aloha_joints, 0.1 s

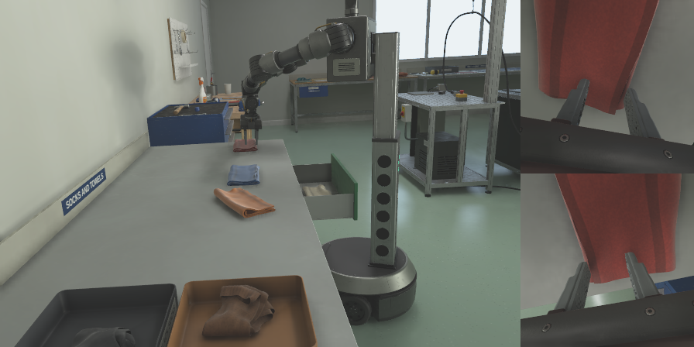R joints 78 -1 -123 42 -55 13 29, 633 -119 861, 5 2 -100, 92 38 5, 45. L joints 75 -3 -111 56 -65 -4 84, 566 43 862, 5 2 -100, -92 -38 -5, 45. Torso joints 869. Base. Camera -273 2124 1321, 34 -90 -27, -94 -34 -5
[1.310, -0.053, -1.941, 0.972, -1.126, -0.073, 1.458, 0.41, 1.354, -0.017, -2.146, 0.735, -0.966, 0.227, 0.506, 0.41, 0.869, 0.000, 0.000, 0.000]

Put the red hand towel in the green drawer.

[1.291, -0.064, -1.950, 0.934, -1.112, -0.071, 1.444, 0.41, 1.327, -0.042, -2.167, 0.669, -0.952, 0.252, 0.487, 0.41, 0.869, 0.000, 0.000, 0.000]
